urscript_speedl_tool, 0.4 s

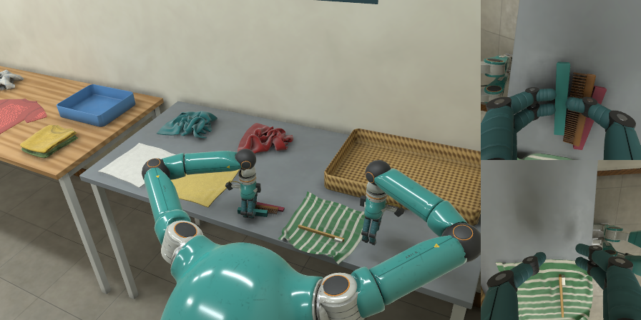R 311 1071 1109, 0 100 1, -50 1 -86, 45, tips 0 -32 146, 12 30 147, -12 30 147. L -70 1143 1336, 1 100 1, 27 -1 96, 12, tips 0 15 129, 12 -14 130, -12 -14 130. Base. Camera 1153, -5 56 82, 100 10 0

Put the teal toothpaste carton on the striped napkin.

speedl(in_tool([0.000, 0.000, 0.000, 0.00, 0.00, 0.00]), a=5) # right
rq_move(164) # right
set_thumb([0.000, 0.000, 0.000]) # right
set_index([0.000, 0.000, 0.000]) # right
set_middle([0.000, 0.000, 0.000]) # right
speedl(in_tool([0.001, -0.004, -0.035, 0.01, 0.00, 0.00]), a=5) # left
rq_move(255) # left
set_thumb([0.000, 0.000, 0.000]) # left
set_index([0.000, 0.000, 0.000]) # left
set_middle([0.000, 0.000, 0.000]) # left
set_base([0.000, 0.000, 0.000])
